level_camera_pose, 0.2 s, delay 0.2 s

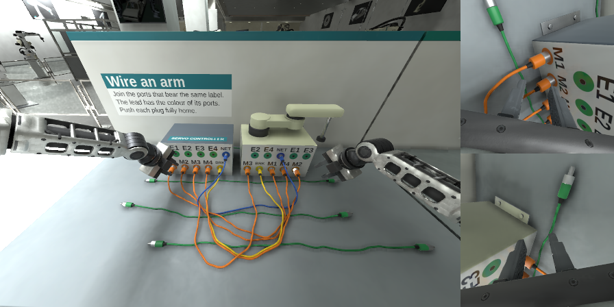R 366 417 455, -13 84 52, 46 52 -72, 35. L -232 409 459, 15 84 51, 48 -52 71, 35. Base. Head 3 36. Camera 498, 0 59 81, 100 0 0
R591604364487584552546552428035 L442602365515584551548448571035 B500500500 E500500

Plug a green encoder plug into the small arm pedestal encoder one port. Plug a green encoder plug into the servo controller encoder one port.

R599607365513592538541530414035 L430605366488592538544471585035
